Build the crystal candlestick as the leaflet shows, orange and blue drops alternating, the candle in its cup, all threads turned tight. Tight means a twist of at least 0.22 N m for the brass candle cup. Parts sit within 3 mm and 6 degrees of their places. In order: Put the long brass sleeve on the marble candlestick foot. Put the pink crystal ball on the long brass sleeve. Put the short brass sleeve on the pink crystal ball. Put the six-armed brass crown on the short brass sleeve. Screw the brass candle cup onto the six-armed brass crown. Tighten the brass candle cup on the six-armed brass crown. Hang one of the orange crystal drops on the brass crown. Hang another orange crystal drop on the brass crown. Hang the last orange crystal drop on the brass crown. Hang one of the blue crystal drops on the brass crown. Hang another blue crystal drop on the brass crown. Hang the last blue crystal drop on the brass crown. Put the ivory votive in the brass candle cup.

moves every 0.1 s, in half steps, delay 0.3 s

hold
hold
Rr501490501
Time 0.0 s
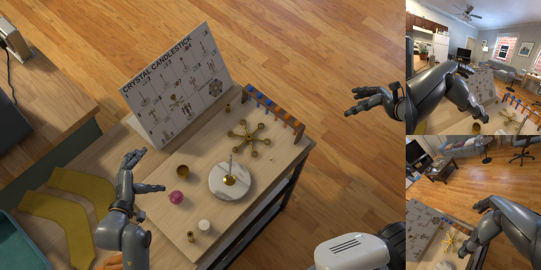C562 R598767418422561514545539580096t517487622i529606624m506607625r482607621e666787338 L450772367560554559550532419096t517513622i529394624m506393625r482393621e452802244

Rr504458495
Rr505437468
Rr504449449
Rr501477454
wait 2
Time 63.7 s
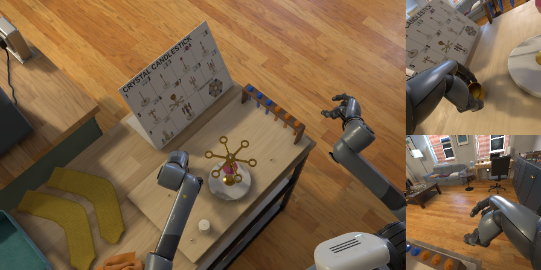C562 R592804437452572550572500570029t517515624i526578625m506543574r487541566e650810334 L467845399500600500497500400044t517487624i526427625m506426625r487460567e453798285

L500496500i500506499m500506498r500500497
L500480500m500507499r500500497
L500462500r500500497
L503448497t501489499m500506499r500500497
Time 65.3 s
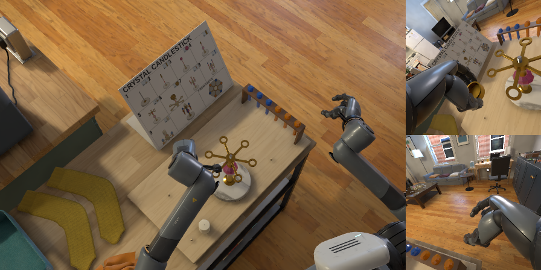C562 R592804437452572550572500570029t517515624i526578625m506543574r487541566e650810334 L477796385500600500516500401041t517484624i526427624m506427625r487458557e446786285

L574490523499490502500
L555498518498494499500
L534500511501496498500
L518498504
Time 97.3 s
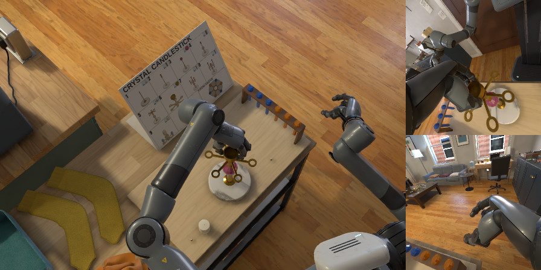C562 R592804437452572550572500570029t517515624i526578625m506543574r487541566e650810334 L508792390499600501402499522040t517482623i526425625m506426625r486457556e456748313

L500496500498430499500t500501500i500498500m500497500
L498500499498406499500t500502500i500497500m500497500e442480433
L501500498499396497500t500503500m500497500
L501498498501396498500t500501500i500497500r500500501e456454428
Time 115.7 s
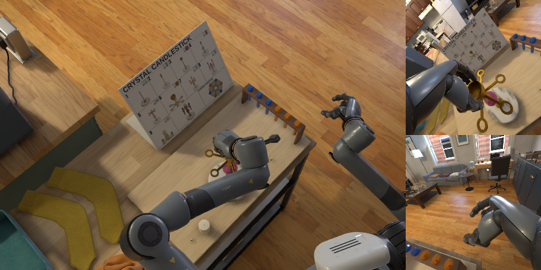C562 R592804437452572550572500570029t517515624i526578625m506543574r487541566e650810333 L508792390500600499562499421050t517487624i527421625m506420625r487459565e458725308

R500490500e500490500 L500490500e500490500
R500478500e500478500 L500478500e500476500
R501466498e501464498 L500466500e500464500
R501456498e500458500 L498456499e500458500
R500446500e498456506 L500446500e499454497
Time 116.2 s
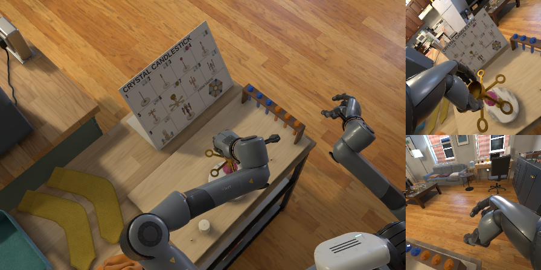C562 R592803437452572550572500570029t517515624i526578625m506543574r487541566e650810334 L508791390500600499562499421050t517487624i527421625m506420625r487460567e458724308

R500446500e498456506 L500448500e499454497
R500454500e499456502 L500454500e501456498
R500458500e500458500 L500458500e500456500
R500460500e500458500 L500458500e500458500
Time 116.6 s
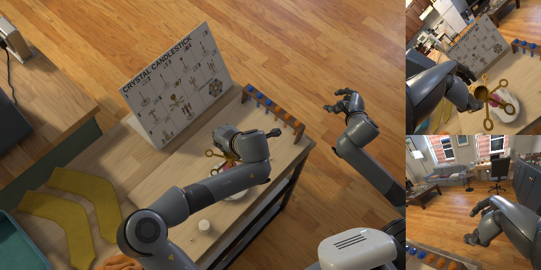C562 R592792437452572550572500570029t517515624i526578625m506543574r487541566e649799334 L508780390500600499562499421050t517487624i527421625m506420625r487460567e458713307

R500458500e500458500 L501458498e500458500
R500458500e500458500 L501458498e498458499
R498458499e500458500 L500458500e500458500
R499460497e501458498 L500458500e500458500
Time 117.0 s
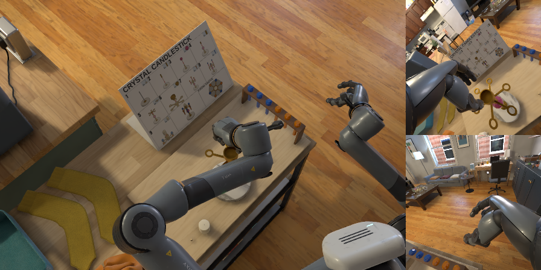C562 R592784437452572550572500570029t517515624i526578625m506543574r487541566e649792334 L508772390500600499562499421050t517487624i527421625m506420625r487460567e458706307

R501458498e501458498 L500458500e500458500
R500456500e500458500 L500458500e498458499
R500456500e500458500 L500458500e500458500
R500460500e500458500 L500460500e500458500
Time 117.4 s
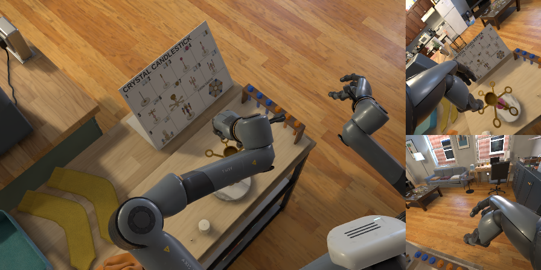C562 R592775437452572550572500570029t517515624i526578625m506543574r487541566e649783334 L508763390500600499562499421050t517487624i527421625m506420625r487460567e458697307

R500466500e501460496 L500466500e500460500
R500476500e500466494 L500476500e499468502
L501490498
hold
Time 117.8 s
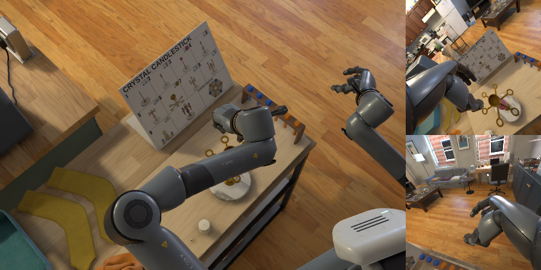C562 R592765437452572550572500570029t517515624i526578625m506543574r487541566e650772334 L508753390500600499562499421050t517487624i527421625m506420625r487460567e458686307

hold
hold
hold
R495514496500498500500t500503500i500497500 L491510490503496497500
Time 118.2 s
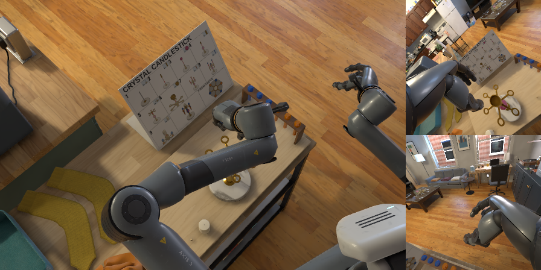C562 R592763437452572550572500570029t517515624i526578625m506543574r487541566e650770333 L508751390500600499562499421050t517487624i527421625m506420625r487460567e458684308

R489532494497496501500 L481524478508492495500
R482558491495494502500t500508499i499493499m500500499r500500499 L465542461514486490500
R477576487493492502500t500501500i500498500m500500501r500499500e499510474 L454554451519480488500
R472588483493490502500t500505499i499494499m500501500r500500499e500510472 L448564444522478487500
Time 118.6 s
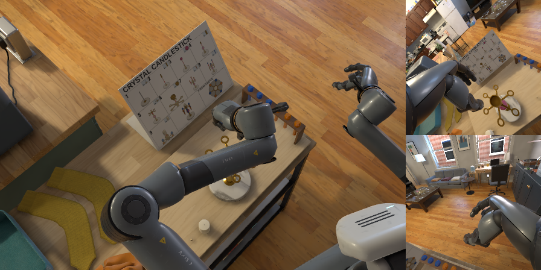C562 R592764437451572549571500570028t517516624i526577625m506543574r487541566e649770333 L507752390501600500563499422050t517487624i527421625m506420625r487460567e457684307

R472592483493490502500t500499500i500501500m500500501r500500501e495510473 L449566443522478487500
R473596486493490502500e492512476 L450568441522476487500
R473596486493490502500e491512479 L450570439522476487500
R473596486491490501500e487514482 L450570441523476485500
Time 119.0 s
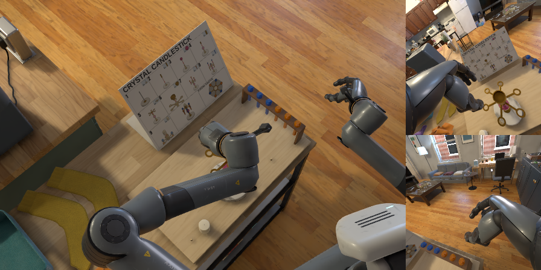C562 R587780435448574543567504574021t517520623i526572625m506544575r487540566e649772328 L498763381508599514572504431050t517487624i527421625m506420625r487460567e447691297

R471592485492490504500e486512486 L450570441523476485500
R475580486495492502500 L448570440522476487500
R481568489496492500500 L450570441522478487500
R486546491496494500500e493506497 L451568443522478487500e489566415
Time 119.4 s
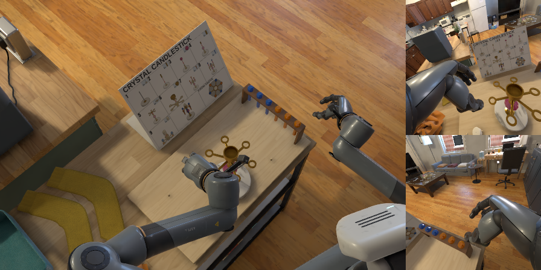C562 R581801431444575535561509578022t517520623i526573625m506543575r487540567e647775323 L488777369515594532583506445050t517487624i527421625m506420625r487460567e438702283

R491528495 L453566444522478487500e497572411
R497516497497498501500 L455560449519480488500e504562416
L464548459517484489500e509546437
R502500501500500500500 L474536471513488494500e508534456
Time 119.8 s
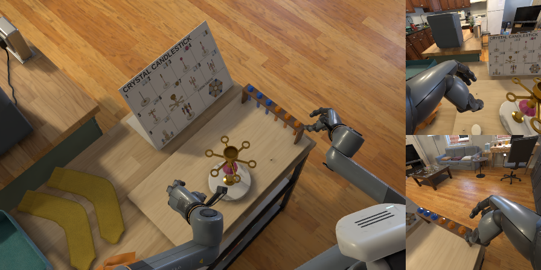C562 R576816428441576528556513581022t517520623i526573625m506543575r487540567e644777322 L476794356518584552593503463050t517487624i527421625m506420625r487460567e434718262

L484522481508492496500e507524469
L493512491
L499504497503498499500
hold
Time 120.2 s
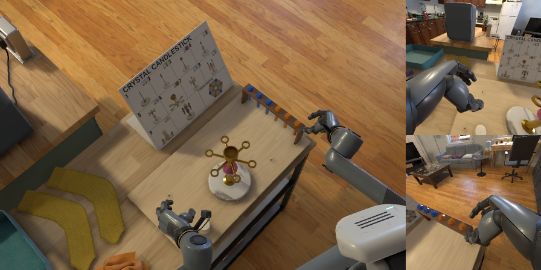C562 R576817428441576528556514582022t517520623i526573625m506543575r487540567e644777322 L468803349517576563596500474050t517487624i527421625m506420625r487460567e435726251

L500498500500500500500
R499500502
R492508510
R483520517
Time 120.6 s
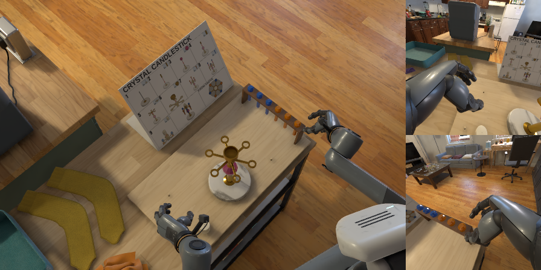C562 R576817428441576528556514582022t517520623i526573625m506543575r487540567e644777322 L468804348516575564597500475050t517487624i527421625m506420625r487460567e436726250

R478528519 L499500502
R477530517t500502500i500498500
R478526513t500504500i500496500
R485520507
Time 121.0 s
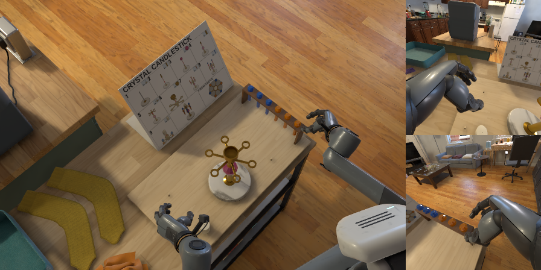C562 R574819430441576528556514582022t517520623i526573625m506543575r487540567e642778323 L468803348517575564597500475050t517487624i527421625m506420625r487460567e436726250

R490510503t500504500i500496500
Ri500496500
Rt500503500i500496500
Rt500503500i500496500
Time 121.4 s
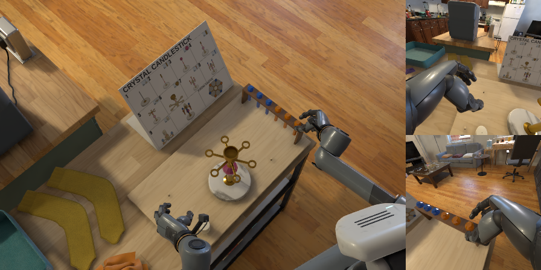C562 R570825433441576527556514582017t517523623i526570625m506543575r487540567e636781326 L468803348517575564597500475050t517487624i527421625m506420625r487460567e436726250

Rt500503500i500496500
Rt500503500i500496500
Rt500499500i500499500
Rt501503500i500497499m500500499r500500499
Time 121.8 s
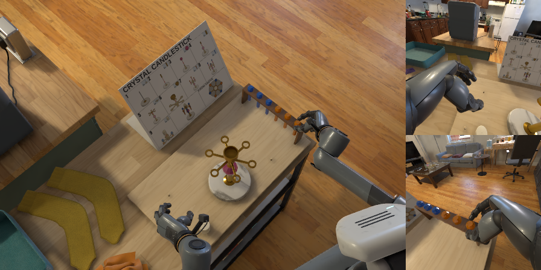C562 R569825433441576528556514582011t517526623i525565625m506543575r487540567e636781326 L468803348517575564597500475050t517487624i527421625m506420625r487460567e436726250

Rt501504499i500496498m500500497r500500497
Rt501506499i500495499
Rt500505499m500500497r500500497
R500496500m500500497r500500497
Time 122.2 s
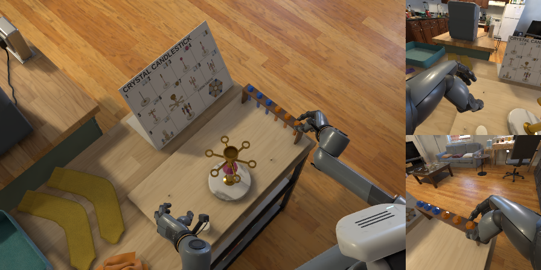C562 R570825433441576528556514582010t517527623i525563625m506544574r487540566e636781326 L468803348517575564597500475050t517487624i527421625m506420625r487460567e436726250

R500482500m500500497r500500497
R502462501m500500497e514490507
R502438501m500500497r500501498e519486513
R500418500e518486515
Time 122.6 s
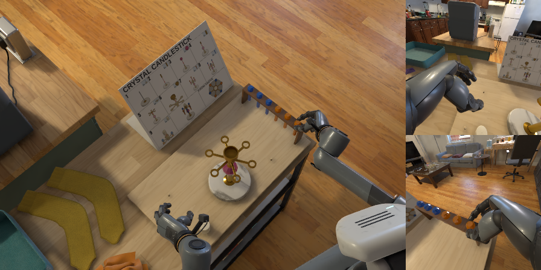C562 R569825433441576527556514582009t516528623i525563625m506544570r487540562e636781326 L468803348517575564597500475050t517487624i527421625m506420625r487460567e436726250

R501410498e517486517
R497410497e514486520
R485412490500498500500e506490524
R467418479500494500500e497494525
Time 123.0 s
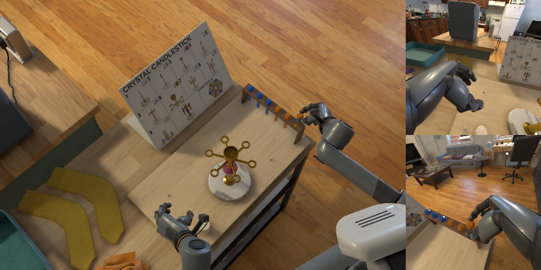C562 R570810433441576528556514582009t516528623i525563625m506544567r487541560e639778328 L468803348517575564597500475050t517487624i527421625m506420625r487460567e436726250

R447432465500492500500e487498523 L500500500
R430444453500490500500
R421448447500488500500
R420450447498486499500
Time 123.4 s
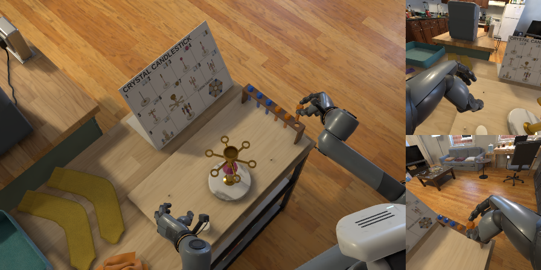C562 R563791429440576526553514583009t516528623i525563625m506544567r487541560e640776334 L468803348517575564597500475050t517487624i527421625m506420625r487460567e436726250

R421450447498488499500e462504533
R421450447500488500500e457502535
R420454447500486500500e451502535
R420462447500486500500e446504531
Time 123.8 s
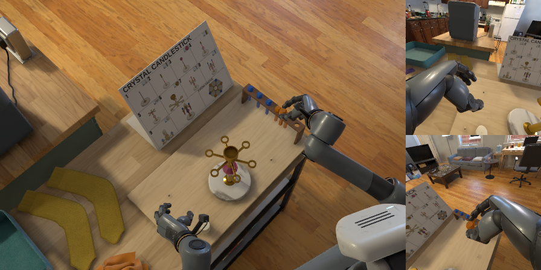C562 R548781419438576521547514587009t516528623i525563625m506544567r487541560e634778337 L468804348516575564597500475050t517487624i527421625m506420625r487460567e436726250

R428482452500490500500e452504520
R436500459499490502500e462504509
R455510471
R473510481500496500500
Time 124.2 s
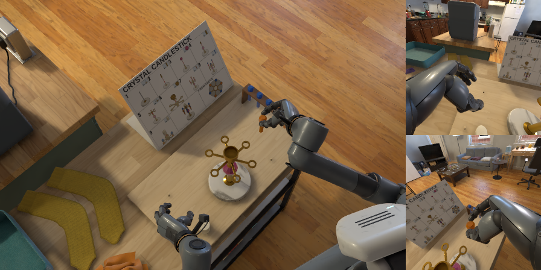C562 R531772408437576516539513591009t516528623i525563625m506544567r487541560e624778345 L468804348516575564597500475050t517487624i527421625m506420625r487460567e436726250

R486506491t502505499m500501500
R495500496500498500500
hold
R502500501
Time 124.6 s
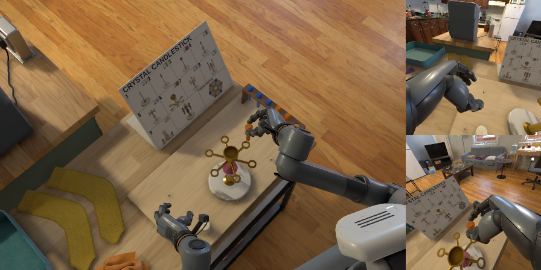C562 R522774402436576513535513593009t516528623i525563625m506544567r487541560e618779346 L468804348517575564597500475050t517487624i527421625m506420625r487460567e436726250

hold
hold
hold
R499514502
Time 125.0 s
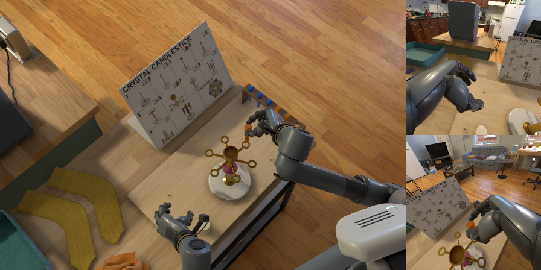C562 R522774402436576513535514593009t517528623i525563625m506544567r487541560e618779346 L468804348517575564597500475050t517487624i527421625m506420625r487460567e436726250

R497530501
R498550499
R500564500e521506478
R500570500e523504479
R501568498e520504480
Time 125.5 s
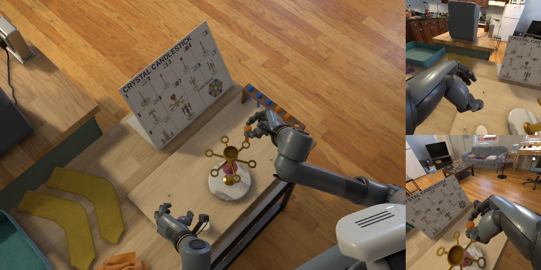C562 R522777402436576513535514593009t517528623i525563625m506544567r487541560e619780345 L468804348517575564597500475050t517487624i527421625m506420625r487460567e436726250

R503556499
R501544498t501503499i500496499
R500532500t500501500i500499500
R500522500t500499500i500501500
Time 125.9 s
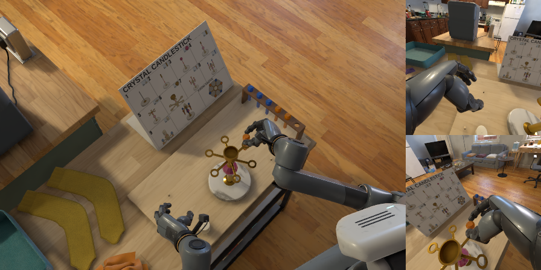C562 R521791402436576513535514593009t517528623i525563625m506544567r487541560e623781340 L468803348517575564597500475050t517487624i527421625m506420625r487460567e436726250

R500512500t500499500i500501500
Rt500498500i500502500
Rt500497500i500503500
Rt500494500i501507500m500500501r500500501
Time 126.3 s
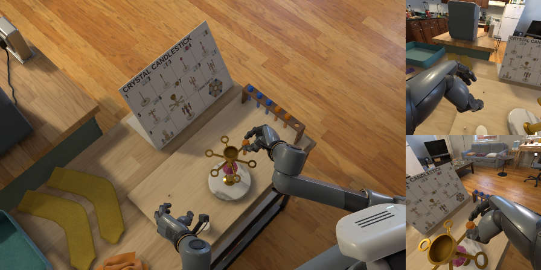C562 R522799402436576513535514593011t517527623i525564625m506544567r487541560e624782338 L468804348517575564597500475050t517487624i527421625m506420625r487460567e436726250

Rt500496500m500499504r500499504
Rm500500505r500499505
R503496499m500500505r500499505
R514484497t500498500i500502500m500500504
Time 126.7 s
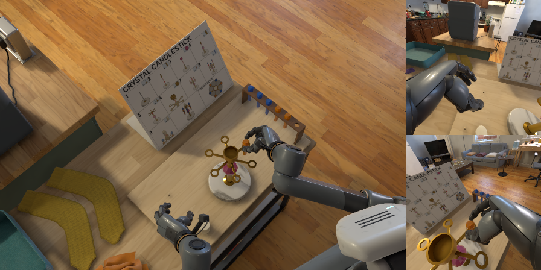C562 R521800402436576513535514593018t517522623i526569625m506544568r487541560e624782337 L468804348517575564597500475050t517487624i527421625m506420625r487460567e436726250

R527472497
R547460500r500500501e539488499
R561460508499498502500m500500501
R569490532499496502500
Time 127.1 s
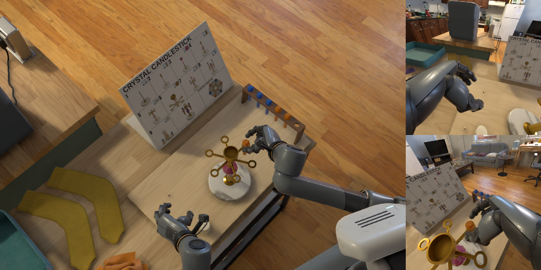C562 R523797401436576513535514593021t517521623i526572625m506544574r487540566e626781337 L468804348517575564597500475050t517487624i527421625m506420625r487460567e436726250

R571526556500494500500
R570546571500492500500e556470499
R568552575500492500500e550468504
R567552572500494500500e539472504
